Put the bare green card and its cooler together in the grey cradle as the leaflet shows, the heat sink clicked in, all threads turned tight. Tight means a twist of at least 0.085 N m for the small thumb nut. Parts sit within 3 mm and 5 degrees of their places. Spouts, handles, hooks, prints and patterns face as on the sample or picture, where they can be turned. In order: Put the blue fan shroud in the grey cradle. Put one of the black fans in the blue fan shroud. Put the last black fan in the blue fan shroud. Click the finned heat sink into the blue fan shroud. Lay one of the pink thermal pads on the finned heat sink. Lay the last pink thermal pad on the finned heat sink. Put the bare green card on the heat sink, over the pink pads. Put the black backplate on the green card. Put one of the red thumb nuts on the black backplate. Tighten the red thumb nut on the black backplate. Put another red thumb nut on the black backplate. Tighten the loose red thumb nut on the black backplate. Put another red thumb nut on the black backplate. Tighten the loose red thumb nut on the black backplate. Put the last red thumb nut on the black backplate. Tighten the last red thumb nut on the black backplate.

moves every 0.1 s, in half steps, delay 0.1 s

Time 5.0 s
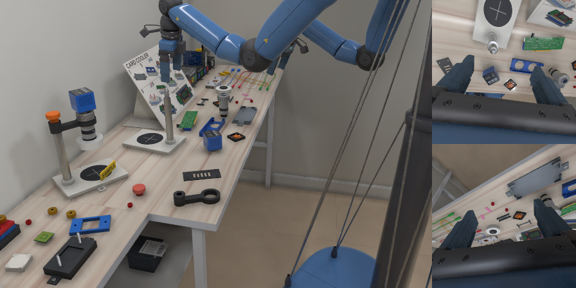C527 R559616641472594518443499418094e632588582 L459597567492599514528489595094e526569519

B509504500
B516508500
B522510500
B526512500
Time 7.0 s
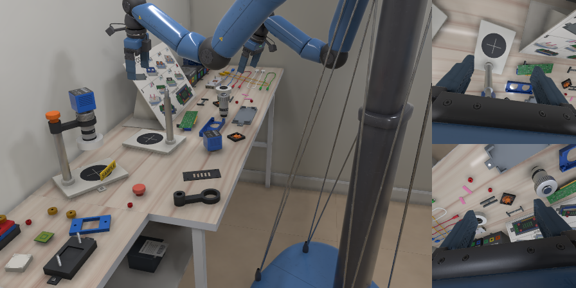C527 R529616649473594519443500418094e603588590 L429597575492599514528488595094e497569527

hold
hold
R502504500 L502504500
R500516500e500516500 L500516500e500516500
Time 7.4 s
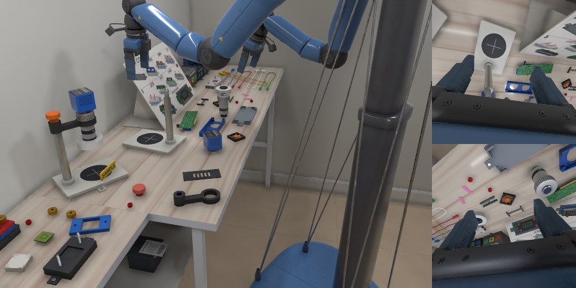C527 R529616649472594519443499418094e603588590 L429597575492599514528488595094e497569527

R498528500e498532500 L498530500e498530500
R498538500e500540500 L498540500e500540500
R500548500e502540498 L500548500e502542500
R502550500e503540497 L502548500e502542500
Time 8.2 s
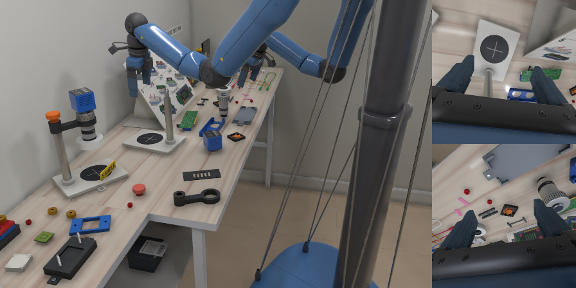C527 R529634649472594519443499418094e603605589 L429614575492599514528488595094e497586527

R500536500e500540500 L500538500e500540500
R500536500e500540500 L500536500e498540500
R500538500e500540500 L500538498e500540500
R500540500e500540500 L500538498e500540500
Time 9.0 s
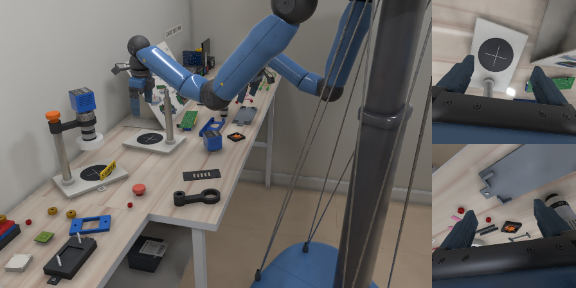C527 R529650649472594519443500418094e603623590 L429631575492599514528488595094e497603527

R500500500
R500500500
hold
hold
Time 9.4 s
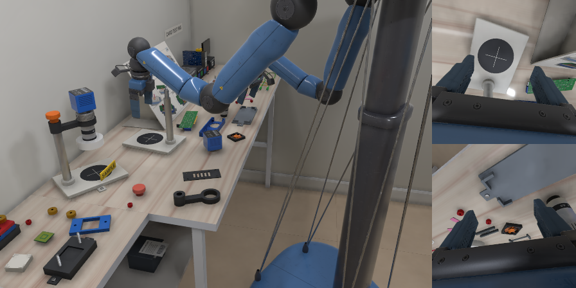C527 R529651649472594519443499418094e603623590 L429631575492599514528488595094e497604527

R500500500488542509466 L501496506502496500478
R500500500475586518500 L505488513502490498500
R500500500471600519500 L508480525503484495500
R502500500471600519500 L512472534505476495500
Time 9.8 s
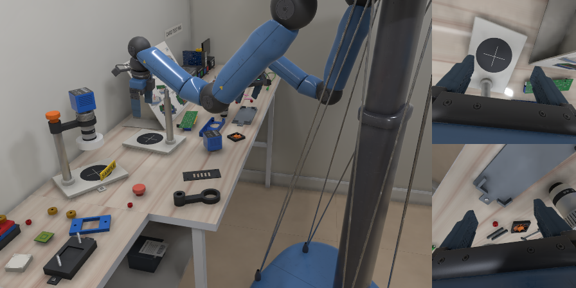C527 R529651649472594519415485449093e603623590 L429630577492599515523487597094e496602529

R500500500470600521500 L513466542507470492500
R500500500470600521500 L514462546508468492500
R500500500472600521500 L516468544508466490500
R500500500473594518500 L516474537506464490500
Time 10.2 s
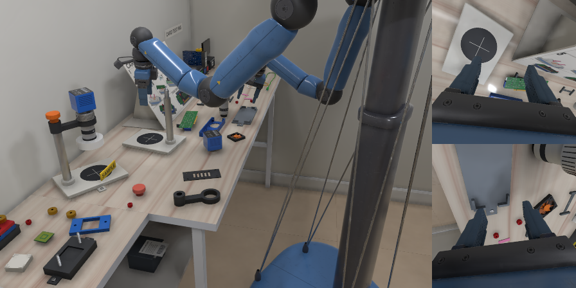C527 R529651649472594518409468527060e603623590 L432622586494598519499481598072e494599534

R497500503480560513500 L517484529506464490500
R491500506488522509500 L518492525508466490500
R485500514488506509500 L518496518508466488500
R478500519484506512500 L520498516506466489500
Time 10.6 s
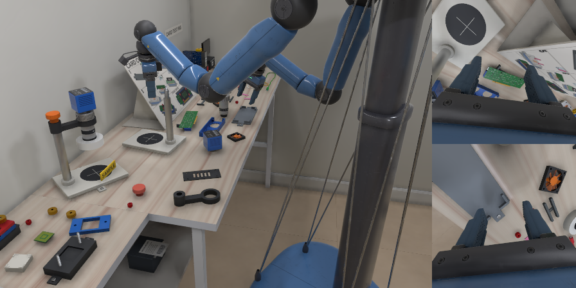C527 R528651650470594516429467562060e601622592 L436619593496597522471477593072e495598536

R470502523479508515500 L518500516506466489500
R465500526475510518500 L518500518506464489500
R465500528473510518500 L520500518506464489500
R465500528473510518500 L520500516506466489500
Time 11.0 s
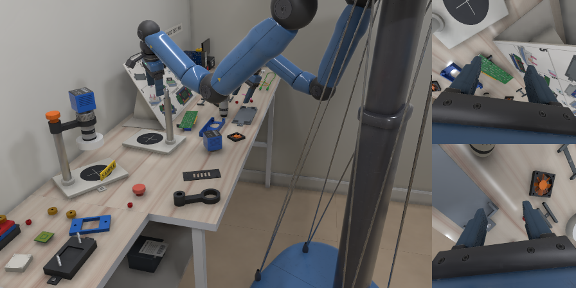C527 R521651656460592502437471572060e596620600 L440619596498597526445477580072e497599537

R467498528475510516500 L518500515505466487500
R467498526475510516500 L520500516507466486500
R465498526473508516500 L520500516505466487500
R465498528472508514500 L518500516505466487500
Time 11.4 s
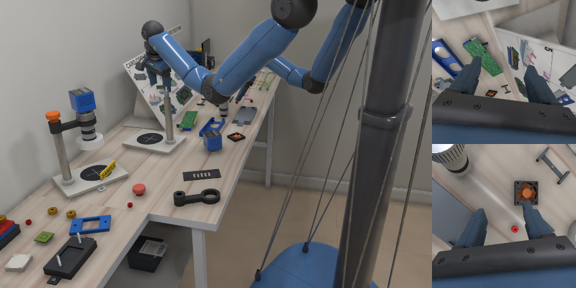C527 R513651662448585487446480582060e592615609 L445619600500595530424481562072e499600537

R466498530472510514500 L518498516505466485500
R469498527472508514500 L520500516505466485500
R473496525474506512500 L518500516505468485500
R476496522479506509500 L518500516505468485500
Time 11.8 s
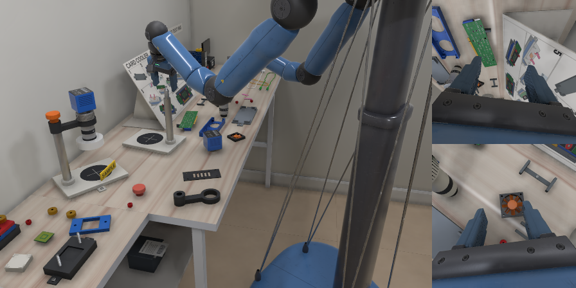C527 R505651668439574473452493588060e587609620 L449619604502594534408488539072e500601537

R483496514485506507500 L520498516503466485500
R490498508491504506500 L520498516503466485500
L520498516505468485500
R498498502500500500500 L520500514504468483500
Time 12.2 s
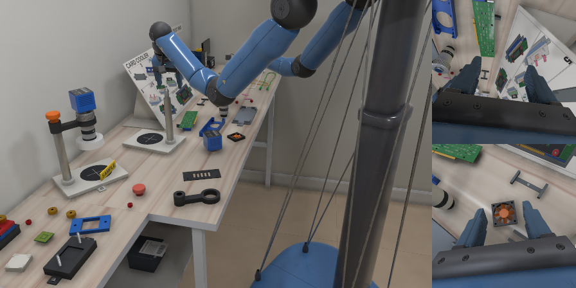C527 R502650671434568468456500590060e585606624 L453619608504593537401499513072e502602538

R500498500 L518500515502466483500
L518498516502466483500
L520498518504468483500
L520500516504468481500
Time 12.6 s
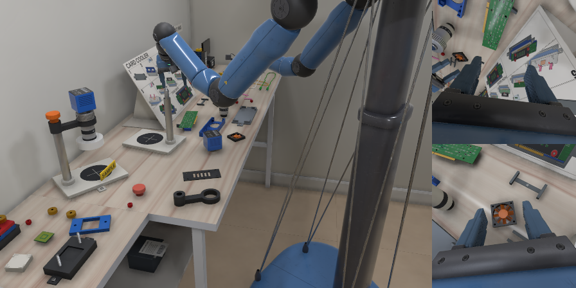C527 R502650671435568468456500590060e585606624 L457619611506591541401512488072e504603538

L518500515502468481500
L518500516502468481500
L520498516502468481500
L520498516502468481500
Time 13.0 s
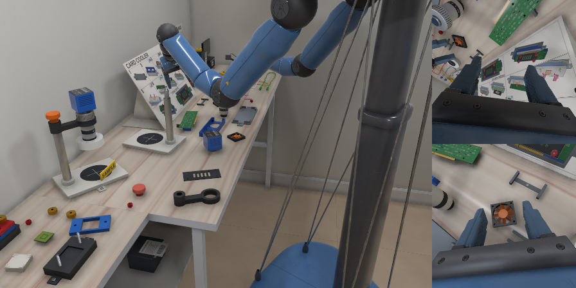C527 R502650671435568468456500590060e585606624 L461619615509589545410527464072e506604538

L518498516502470481500
L518500516502470481500
L520500516502468481500
L520498516502468479500
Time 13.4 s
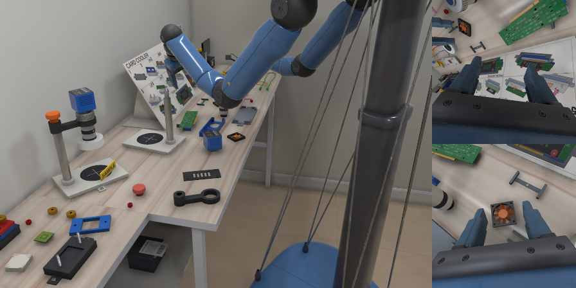C527 R502650671435568468456500590060e585606624 L466619619510587549429541442072e508605539

L518498516502470479500
L518500516500470480500
L520500514500470480500
R500500500 L520500516502470479500
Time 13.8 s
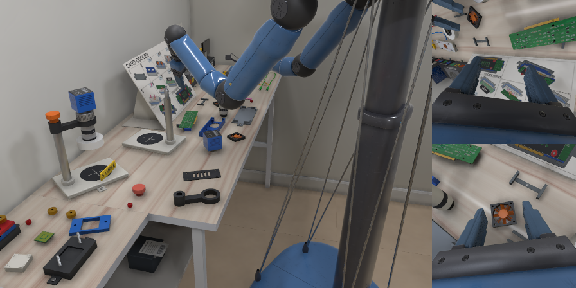C527 R502650671435568468456500590060e585606624 L469619623512585551449549430072e509605539

L520498516501470477500
L518498516501470477500
L518498516501470477500
L518498516499472478500
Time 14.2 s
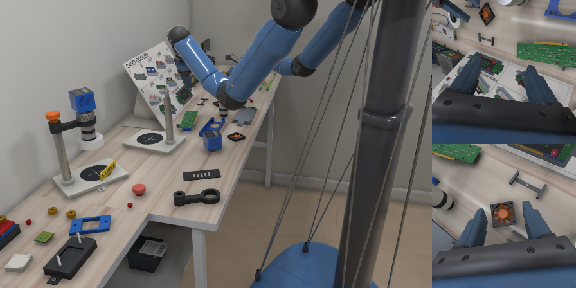C527 R502650671435568468456500590060e585606624 L473619626514582555476556421072e511606539

L518498516499472478500
L520498516499470478500
L520500514499472478500
L520500514501472475500
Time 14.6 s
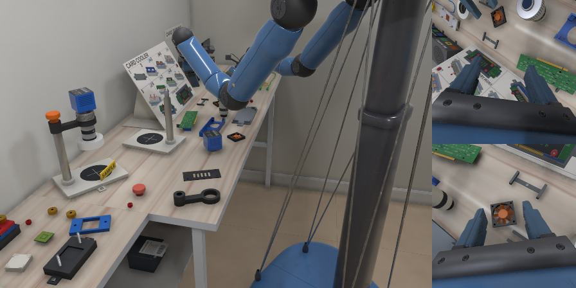C527 R502650671435568468456500590060e585606624 L478618630516580557504558418072e513606540

L519502512501472475500
L518504506499472476500
L518512496499472476500
L517520484499472476500
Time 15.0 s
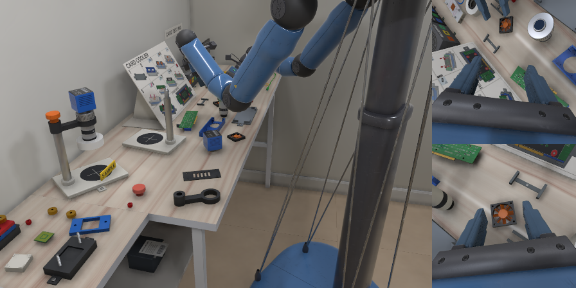C527 R502650671435568468456500590060e585606624 L482619632518577561532554422072e515609538

L516530470499474476500
L514536462499474476500
L513538458498474474500
L515540456498474474500
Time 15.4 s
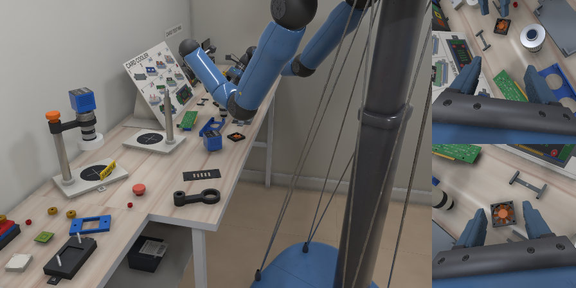C527 R502650671435568468456500590060e585606624 L485627625519575564557544431072e520615529

L512540454498474474500
L515540456496474474500
L515540456496474474500
L515542456498476472500
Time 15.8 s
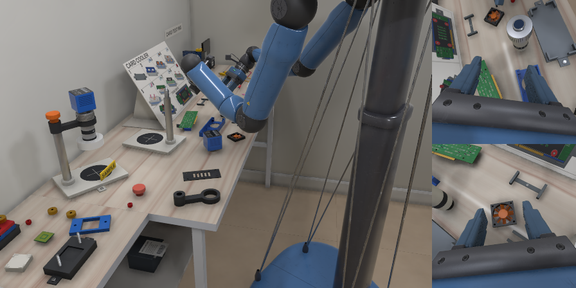C527 R502650671435568468456500590060e585606624 L488636616521572567578529444072e527620518

L513542456498476472500
L513540456496476474500
L512534461497478476500
L511528467498482480500
